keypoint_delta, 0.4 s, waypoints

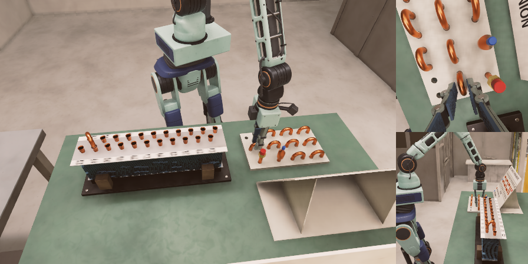R 207 655 561, 0 100 1, 11 0 -99, 23. Base. Camera 713, -1 73 68, 100 1 0

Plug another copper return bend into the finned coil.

R500502499502500488499500514 B500500500
